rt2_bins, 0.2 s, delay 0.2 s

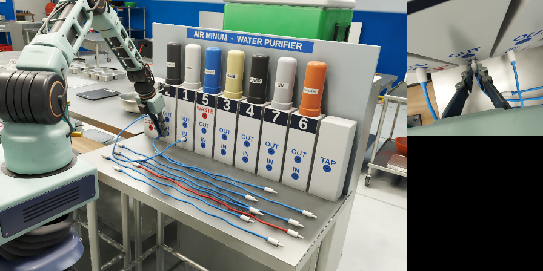R 660 233 61, 43 0 -91, 0 -100 0, 13. Base. Camera -316 -682 563, 76 55 -36, 60 -80 5

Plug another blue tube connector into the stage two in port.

0 132 127 129 128 125 127 255 128 128 128
